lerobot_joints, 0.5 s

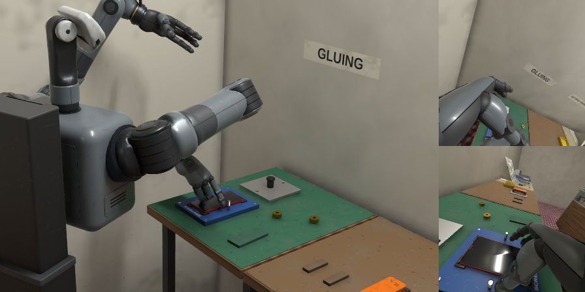R joints 97 37 -106 89 -90 99 16, 492 -128 42, 33 -17 -93, -50 -86 -2, 58, tips 17 -5 124, 28 97 125, 6 43 74, -13 40 66. L joints 65 37 -8 103 81 -87 89, 580 21 476, -21 -90 -39, -95 10 29, 96, tips 17 13 122, 29 -106 123, 6 -107 125, -18 -107 121. Torso joints 633. Camera -1000 -973 866, 82 45 -36, 49 -87 3
{"right_j1.pos": 97.0, "right_j2.pos": 36.7, "right_j3.pos": -106.5, "right_j4.pos": 89.3, "right_j5.pos": -89.9, "right_j6.pos": 99.2, "right_j7.pos": 15.9, "right_grip.pos": 61, "right_thumb_x.pos": 17.0, "right_thumb_y.pos": -4.8, "right_thumb_z.pos": 123.8, "right_index_x.pos": 28.1, "right_index_y.pos": 96.8, "right_index_z.pos": 125.5, "right_middle_x.pos": 5.6, "right_middle_y.pos": 43.5, "right_middle_z.pos": 74.1, "right_ring_x.pos": -13.1, "right_ring_y.pos": 40.1, "right_ring_z.pos": 66.1, "left_j1.pos": 65.5, "left_j2.pos": 36.5, "left_j3.pos": -7.7, "left_j4.pos": 102.9, "left_j5.pos": 80.8, "left_j6.pos": -86.7, "left_j7.pos": 89.4, "left_grip.pos": 100, "left_thumb_x.pos": 16.9, "left_thumb_y.pos": 12.6, "left_thumb_z.pos": 122.0, "left_index_x.pos": 29.1, "left_index_y.pos": -106.0, "left_index_z.pos": 123.5, "left_middle_x.pos": 5.6, "left_middle_y.pos": -106.9, "left_middle_z.pos": 124.6, "left_ring_x.pos": -18.0, "left_ring_y.pos": -107.0, "left_ring_z.pos": 121.0, "t1.pos": 633.0}

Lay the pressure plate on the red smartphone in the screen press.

{"right_j1.pos": 103.3, "right_j2.pos": 39.6, "right_j3.pos": -106.0, "right_j4.pos": 94.5, "right_j5.pos": -84.7, "right_j6.pos": 101.8, "right_j7.pos": 16.8, "right_grip.pos": 61, "right_thumb_x.pos": 17.3, "right_thumb_y.pos": -4.8, "right_thumb_z.pos": 123.7, "right_index_x.pos": 28.3, "right_index_y.pos": 97.5, "right_index_z.pos": 125.4, "right_middle_x.pos": 5.6, "right_middle_y.pos": 43.7, "right_middle_z.pos": 73.7, "right_ring_x.pos": -13.2, "right_ring_y.pos": 40.1, "right_ring_z.pos": 66.7, "left_j1.pos": 65.5, "left_j2.pos": 36.5, "left_j3.pos": -7.7, "left_j4.pos": 102.8, "left_j5.pos": 80.8, "left_j6.pos": -86.8, "left_j7.pos": 89.4, "left_grip.pos": 100, "left_thumb_x.pos": 16.8, "left_thumb_y.pos": 12.6, "left_thumb_z.pos": 122.0, "left_index_x.pos": 29.1, "left_index_y.pos": -105.9, "left_index_z.pos": 123.5, "left_middle_x.pos": 5.6, "left_middle_y.pos": -106.9, "left_middle_z.pos": 124.6, "left_ring_x.pos": -18.0, "left_ring_y.pos": -107.0, "left_ring_z.pos": 121.0, "t1.pos": 632.6}
